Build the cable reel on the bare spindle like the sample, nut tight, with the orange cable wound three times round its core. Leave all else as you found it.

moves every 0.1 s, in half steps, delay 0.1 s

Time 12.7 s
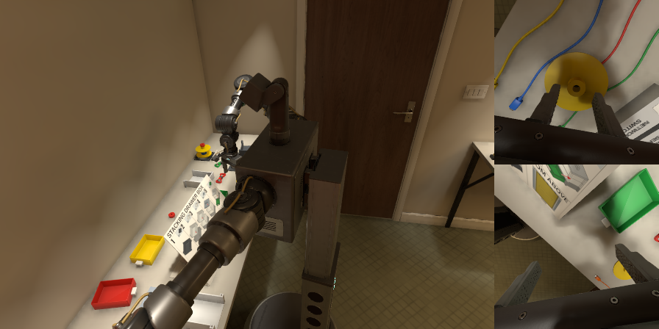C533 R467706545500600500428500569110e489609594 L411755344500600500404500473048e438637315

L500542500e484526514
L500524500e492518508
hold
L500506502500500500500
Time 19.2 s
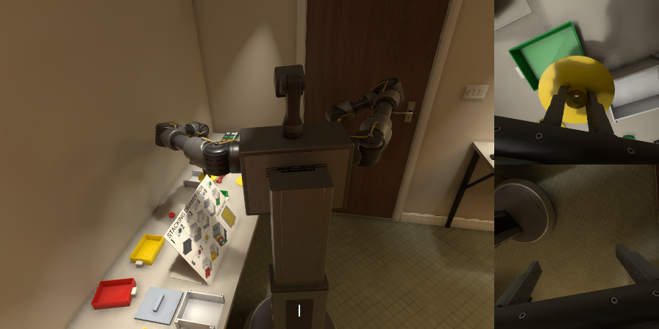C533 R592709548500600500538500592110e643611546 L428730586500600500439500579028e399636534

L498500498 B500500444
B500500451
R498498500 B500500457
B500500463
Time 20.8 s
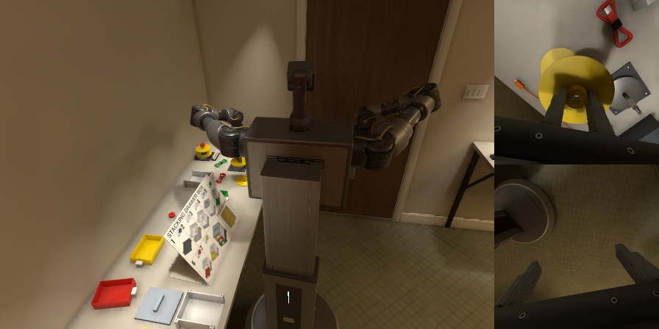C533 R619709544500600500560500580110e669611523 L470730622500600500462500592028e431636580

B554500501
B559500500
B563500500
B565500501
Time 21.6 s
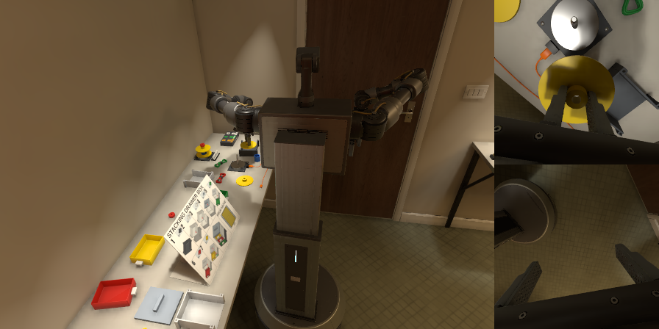C533 R634709596500600500560500580110e683611574 L484730673500600500461500592028e445636630

B569500501
B567500500
B564500500
B560500501
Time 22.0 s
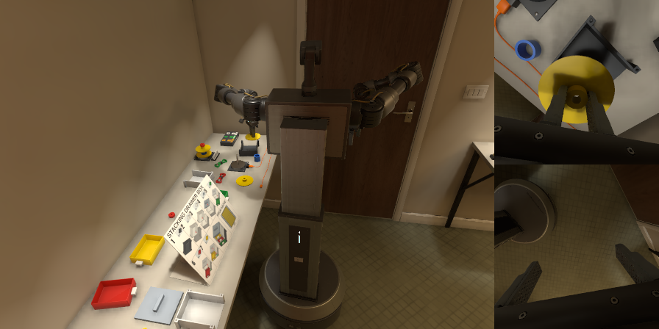C533 R642709625500600500560500580110e691611603 L492730702500600500461500592028e453636658

B556500501
B551500500
B545500500
B538500500
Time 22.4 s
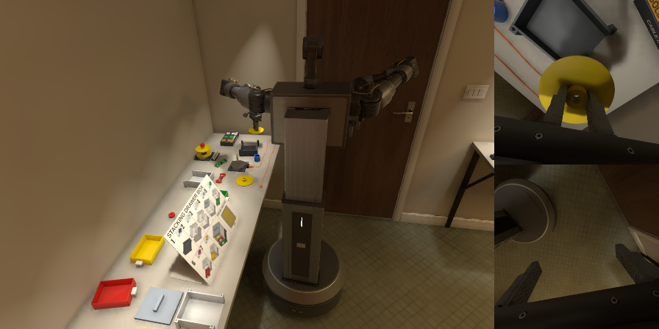C533 R648709648500600500560500580110e698611627 L498730725500600500461500592028e460636682

B531500500
R498498494500500500500 B524500500
B517500500
B510500500
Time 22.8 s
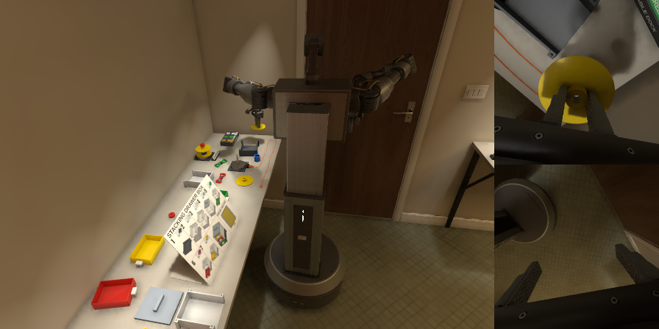C533 R651709660500600500560500580110e701611641 L502730737500600500461500592028e464636696

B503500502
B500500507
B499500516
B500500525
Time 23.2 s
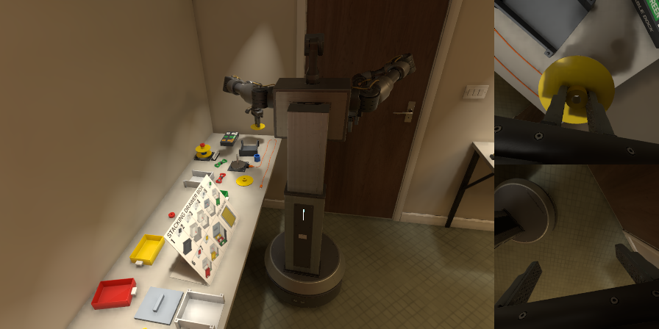C533 R651709662500600500559500581110e701611644 L500730737500600500460500592028e463636697

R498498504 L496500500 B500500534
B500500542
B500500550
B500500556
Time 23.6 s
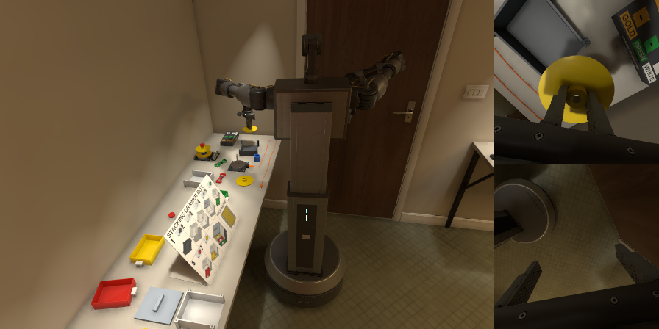C533 R641709672500600500550500587110e694611657 L483730729500600500450500587027e452636686

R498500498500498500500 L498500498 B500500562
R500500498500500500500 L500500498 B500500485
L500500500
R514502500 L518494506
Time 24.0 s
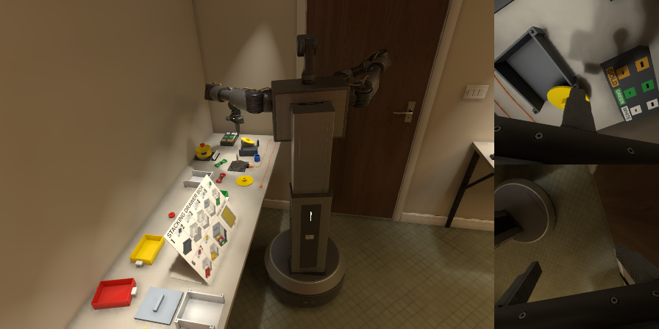C533 R632708676501600500544500590110e683611673 L470731723502600500444501583000e439636670

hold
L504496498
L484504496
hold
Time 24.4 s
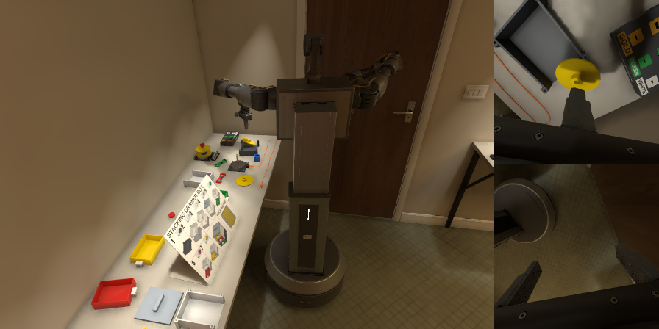C533 R640709674499600500547501588110e691611663 L479729726499600500447500585000e447636681

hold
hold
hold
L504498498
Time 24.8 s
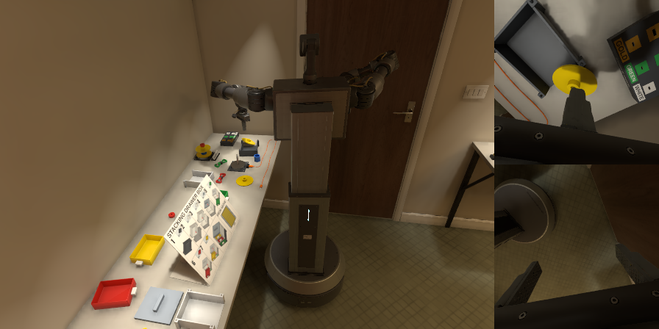C533 R638709674500600500546500589110e690611664 L477730725500600500447500585000e446636680

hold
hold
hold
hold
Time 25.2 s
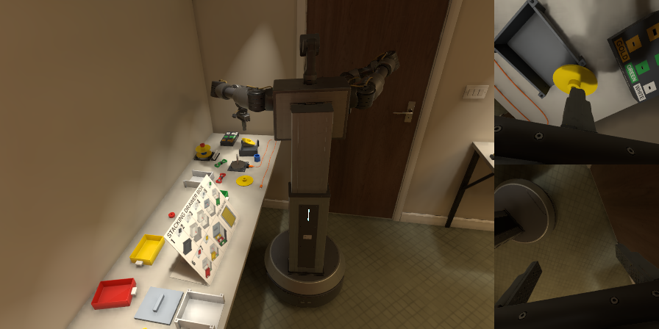C533 R637709674500600500546500589110e690611664 L476730725500600500447500585000e446636680

L512510504496504512540
L520526510490506522540
L526542514484510532540e614512570
L528546516482510536536e638510570
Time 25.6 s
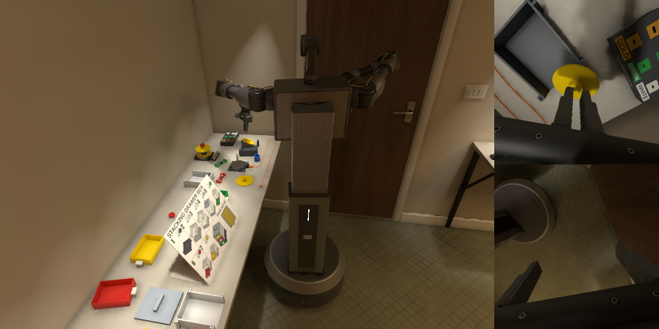C533 R638709674500600500546500589110e690611664 L479734726490599495449499586019e452637684

R500500502 L528542516482510538500e656520566
L528540516482510538500e662542544
L526534512484510532500e652556528
L522528510488508526500
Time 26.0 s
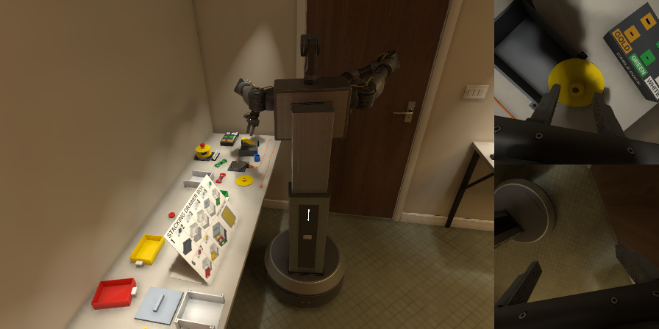C533 R638709674500600500546500589110e690611664 L485743730464592484456498590048e482642696

L512516506494504516500
L504506502498502506500
hold
L498500498
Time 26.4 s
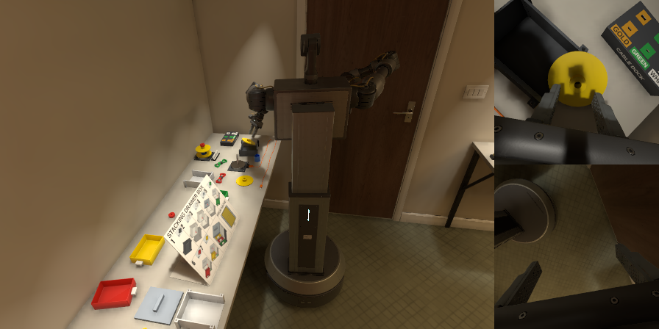C533 R638709674500600500546500589110e690611664 L487745731455588482459498591048e501650697

L502500500
hold
hold
L494512496
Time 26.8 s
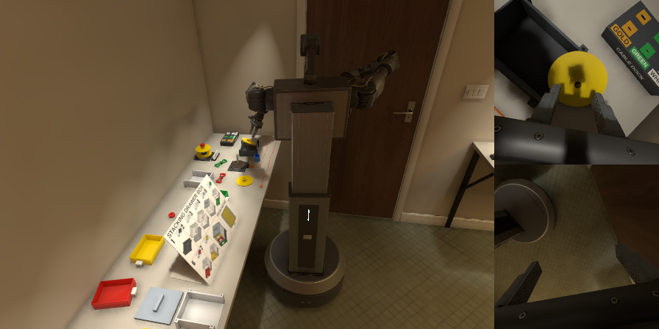C533 R637709674500600500546500589110e690611664 L487745731456588482459498591048e501650697

L486524494
L480532492
L480534492
L484532494498500498500
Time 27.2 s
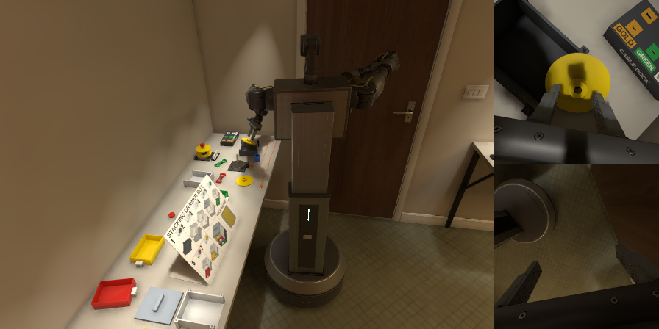C533 R637709674500600500546500589110e690611664 L485750730456588482459498591048e500653697

L486528494
R500500500
L498506498
hold
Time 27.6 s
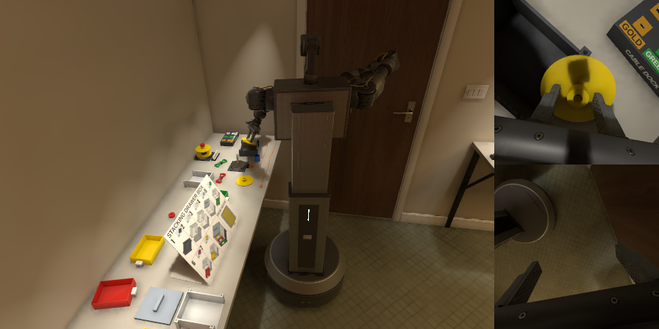C533 R637709674500600500546500589110e690611664 L482755729456588481459499591048e500657695

hold
L500500500500500500460
L500500500500500500460
L500500500500500500460
L500498500500500500460
L500498500500500500469
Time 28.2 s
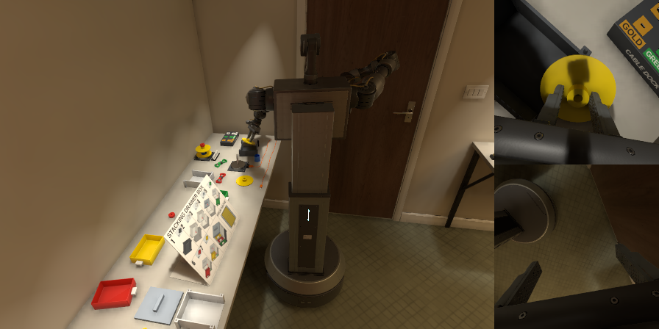C533 R637709674500600500546500589110e690611664 L482755729456588481459499591031e500657695

hold
L502492500
L506478502
L508464502
